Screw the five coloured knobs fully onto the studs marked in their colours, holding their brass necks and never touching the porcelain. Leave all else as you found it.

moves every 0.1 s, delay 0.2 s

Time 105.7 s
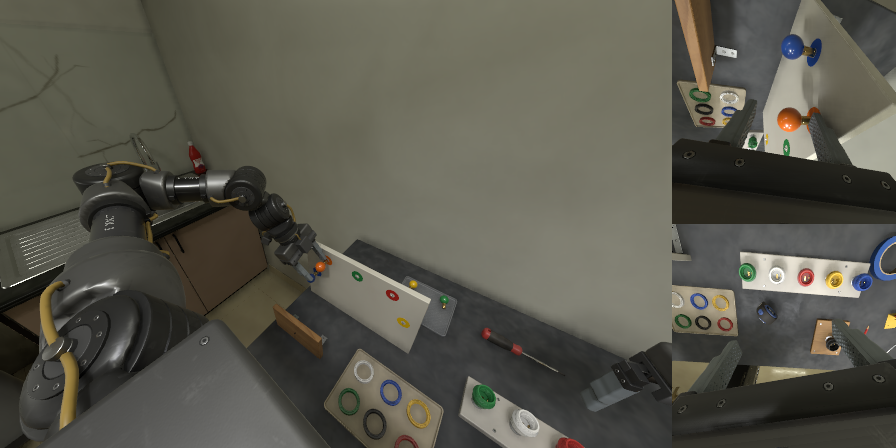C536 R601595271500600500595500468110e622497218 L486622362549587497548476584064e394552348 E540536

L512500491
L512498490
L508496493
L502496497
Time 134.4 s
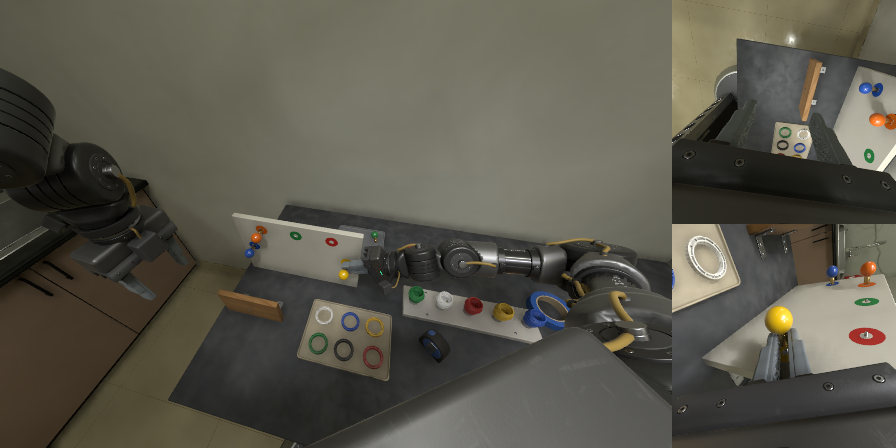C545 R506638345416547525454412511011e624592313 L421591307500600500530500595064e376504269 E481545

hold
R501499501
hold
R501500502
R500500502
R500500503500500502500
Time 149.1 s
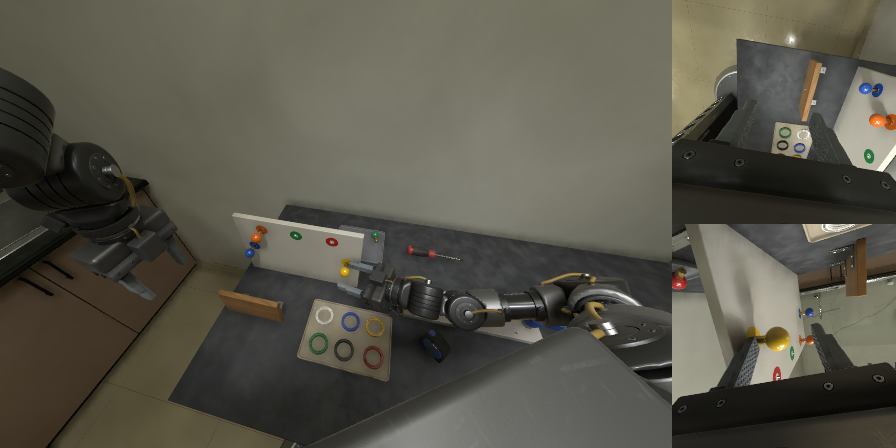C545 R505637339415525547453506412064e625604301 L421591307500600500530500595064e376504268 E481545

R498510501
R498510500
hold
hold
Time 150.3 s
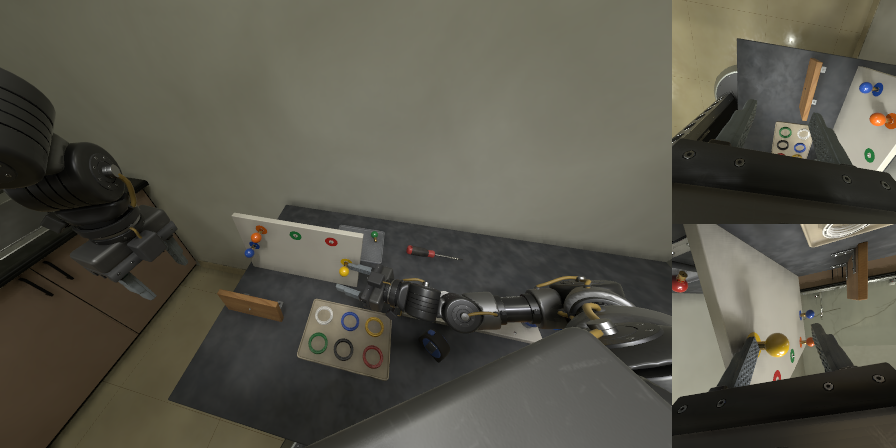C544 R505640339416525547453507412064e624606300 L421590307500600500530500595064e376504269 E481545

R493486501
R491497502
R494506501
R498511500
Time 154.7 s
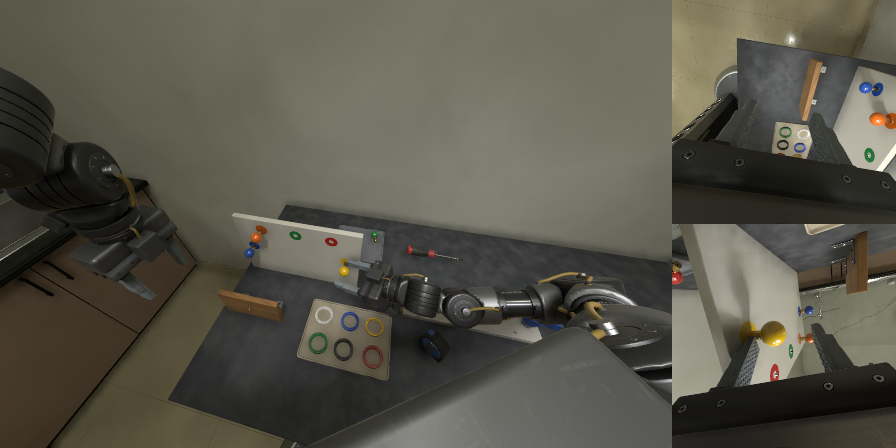C544 R504636340415525547453507412064e623605302 L421590307500600500530500595064e375504269 E481545

R492522501 L495503503
R494516500
R497511500
R501505499
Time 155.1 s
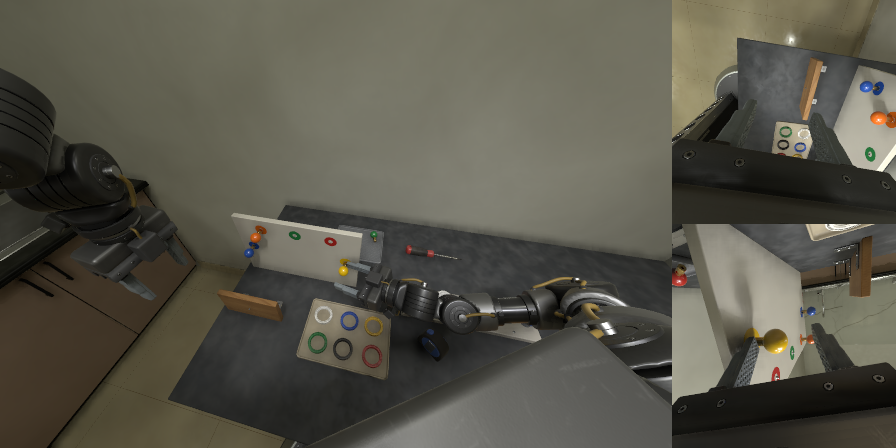C544 R504639340416522550451509413065e622607301 L421590307499600500530500595064e375504270 E481545

R504500498 L498501502
R502490499
R498483500
R490489502 L502499500
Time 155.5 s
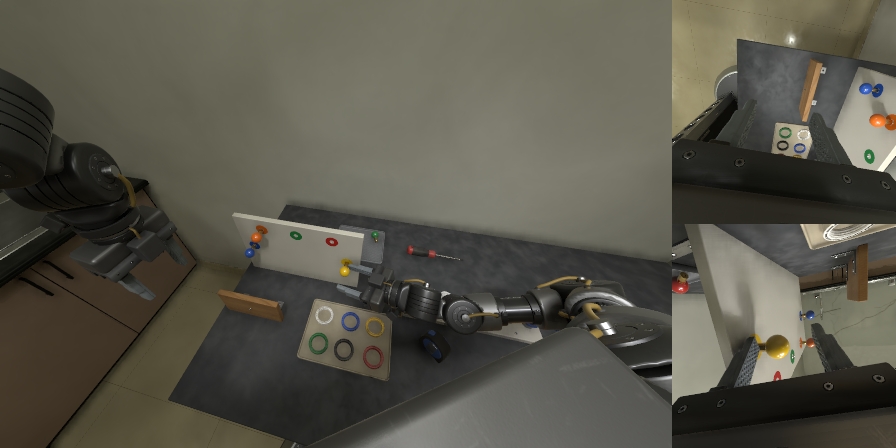C545 R506640339416525547453507412064e625605300 L421591307500600500530500595064e376504268 E481545

R485502504
R488511503
R490516502 L497501501
R491517502
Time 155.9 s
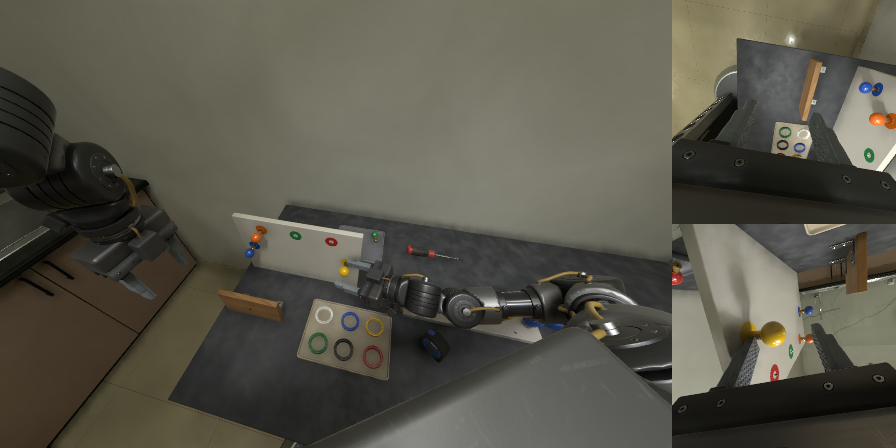C544 R503636340416525547453507412064e623605302 L421590307499600500530500595064e375504269 E481545

R490515502 L495503502
hold
hold
hold
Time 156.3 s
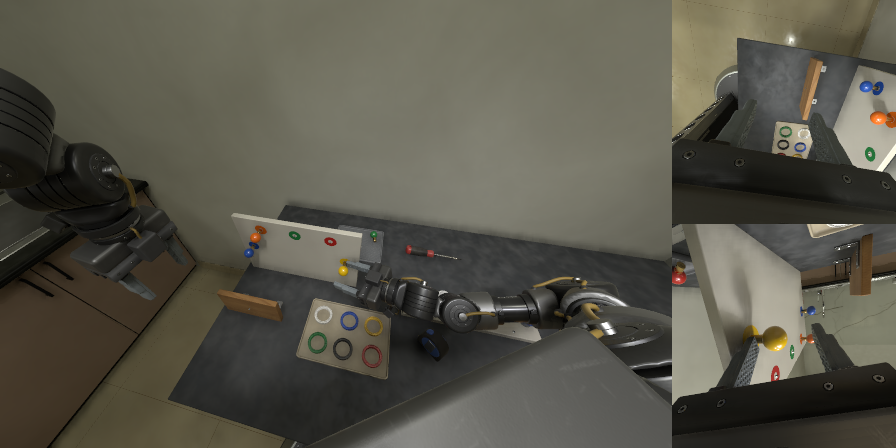C544 R503638341416523550451509413065e622607302 L421590307499600500530500595064e375504270 E481545

R490515501
R491518501
R494516500 L497502504
R497511499
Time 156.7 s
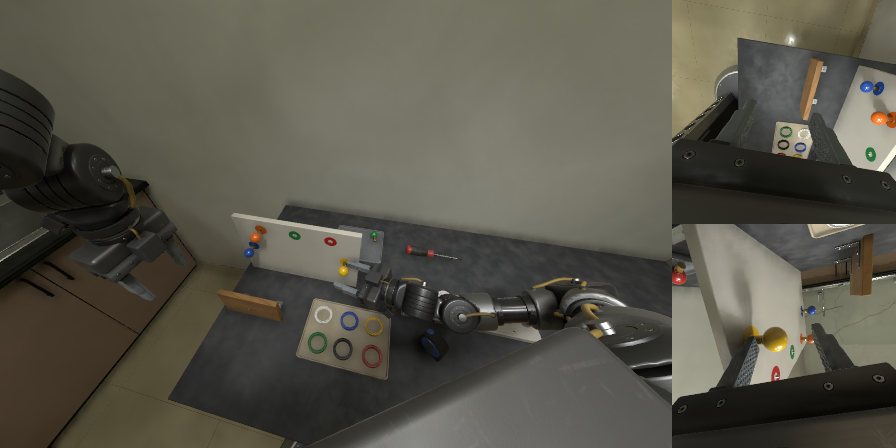C544 R503638341416522550451509413065e622608301 L421590307499600500530500595064e375504270 E481545

R501506498
R504502498
R504500498
L501499500
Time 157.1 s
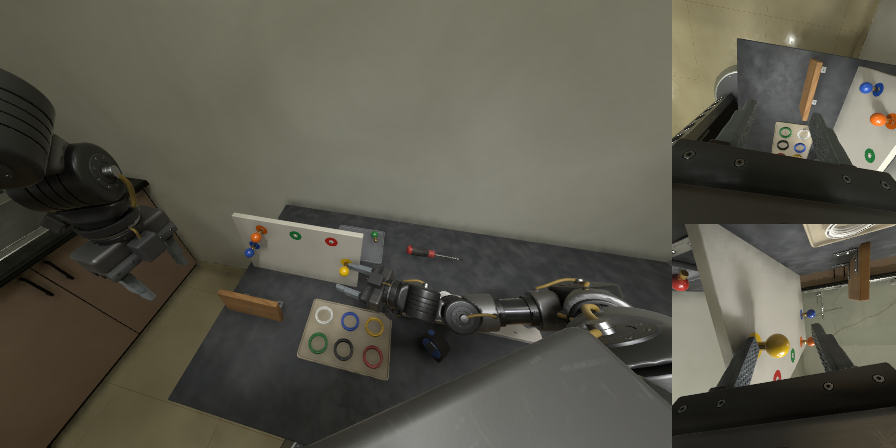C545 R505640339416524548452508413064e624606300 L421591307500600500530500595064e376504269 E481545

R502500499 L502499500
R502500500
R501500500
R508498498501500499500
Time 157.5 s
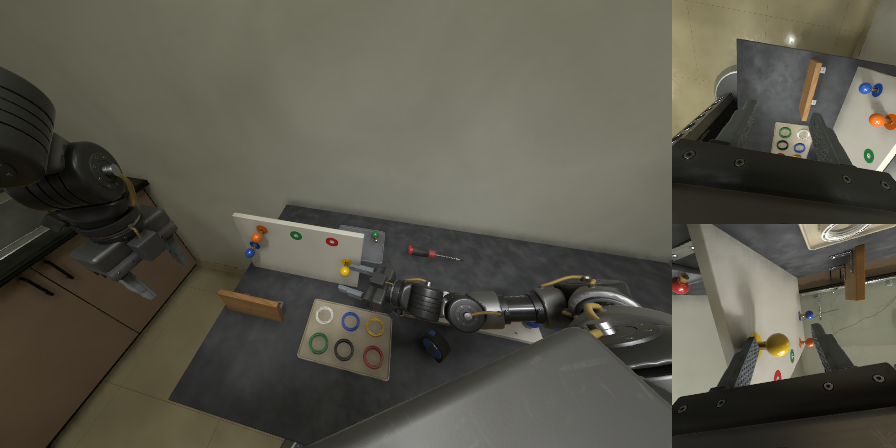C545 R506640339415525547453506412064e625605300 L422590307500600500530500595064e376504269 E481545

R522496495503499497500 L499500499
R534497505510497489500
R537501526519494479500
R538504548525493472468
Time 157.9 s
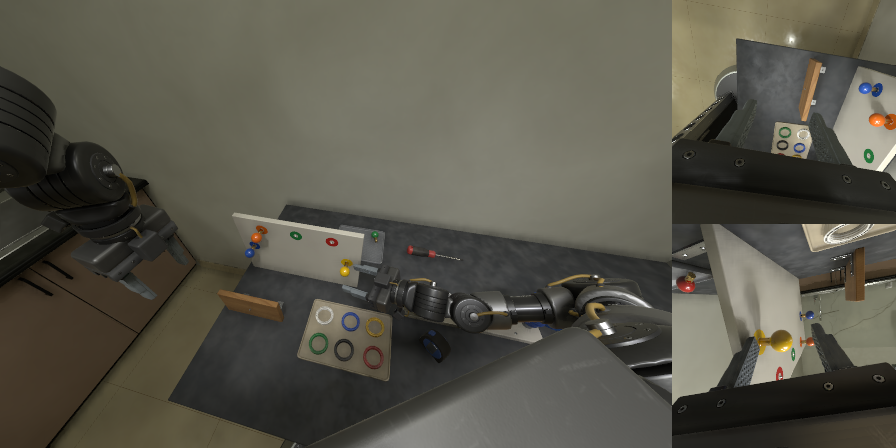C545 R511639338416526547454509412064e629601298 L422591307500600500530500595064e376504268 E481545

R538505554526492470500e508465514
R540502556525492469500
R543498554523493468500
R545496552521493469500
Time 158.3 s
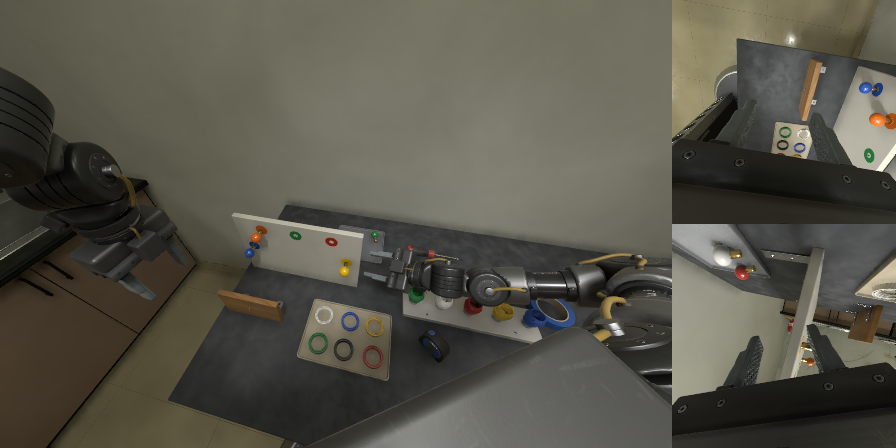C545 R526640353423540549473549417047e635587302 L421591307500600500530500595064e376504268 E481545

R547494552519492468500
R544495550517490467500
R539498548514487465500
R526503542509482465500
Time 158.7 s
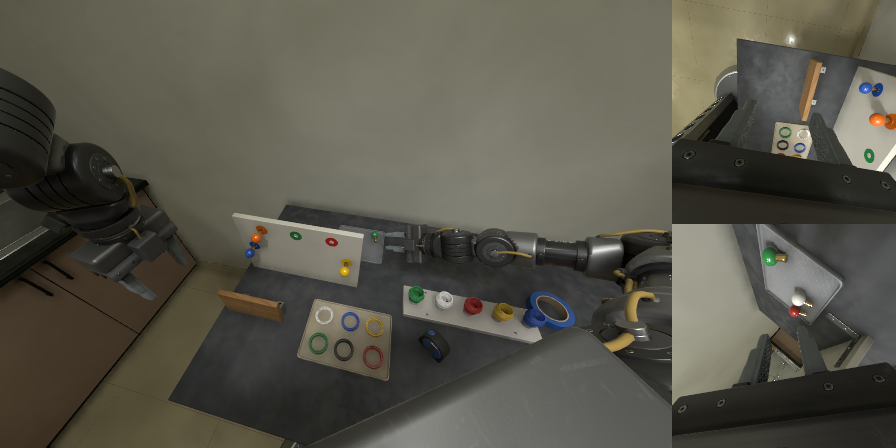C545 R545639376438555556511577437032e637576305 L421591307500600500530500595064e376504269 E481545

R506509531503478466500
R487513520499474467500
R472514510496471469500
R466509504493471470500e441490552
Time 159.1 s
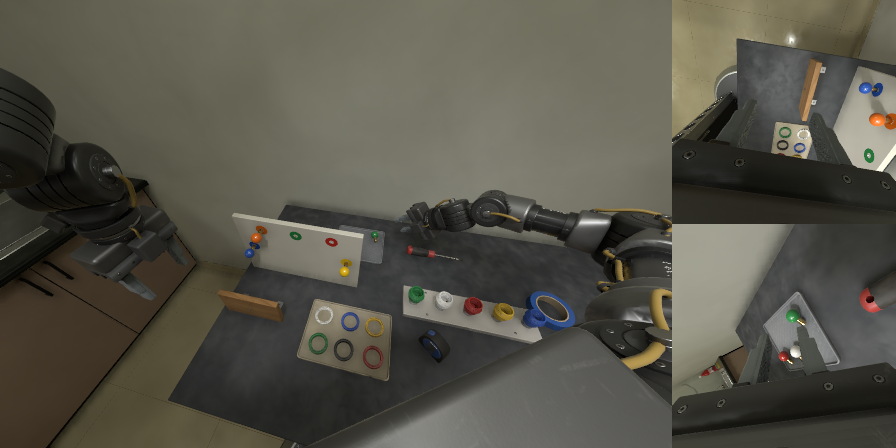C545 R556640393456573552560567457032e630574315 L421591307500600500530500595064e376504269 E481545

R466501501493472469500
R474498502495475469500
R481505503496478470500e433481535
R490515504497485478500e447489523
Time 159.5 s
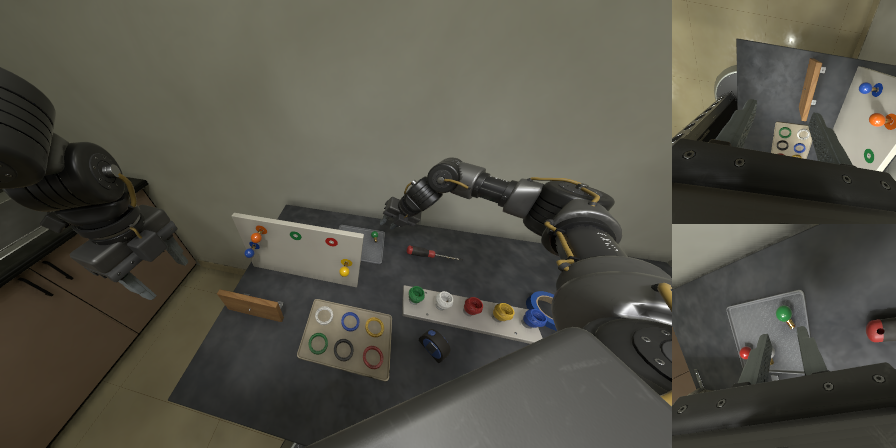C545 R544644396475591532594531487032e608571335 L421590307500600500530500595064e376504268 E481545

R495524502499493489500e471501510
R500524499
R501514499
R500503500500500500500
